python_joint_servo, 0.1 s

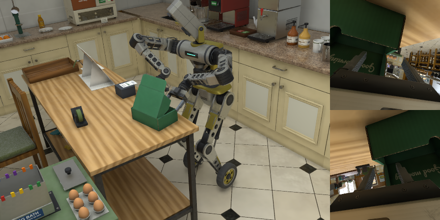R joints 112 16 -132 129 -152 79 134, 460 -67 908, 85 4 -52, -2 100 5, 60. L joints 93 42 -116 136 -163 88 112, 453 143 908, 85 4 -52, -7 100 -4, 100. Torso joints 353. Base. Camera 1568 1429 1781, -57 -68 -46, -74 67 -8
right.servo_j([1.960, 0.287, -2.299, 2.250, -2.649, 1.380, 2.335])
right.gripper.move(0.060)
left.servo_j([1.624, 0.734, -2.016, 2.371, -2.853, 1.531, 1.960])
left.gripper.move(0.100)
torso.move(0.353)
base.move(0.000, 0.000, 0.000)

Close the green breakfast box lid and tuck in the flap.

right.servo_j([1.995, 0.302, -2.276, 2.315, -2.611, 1.409, 2.338])
left.servo_j([1.645, 0.745, -1.996, 2.438, -2.815, 1.579, 1.954])
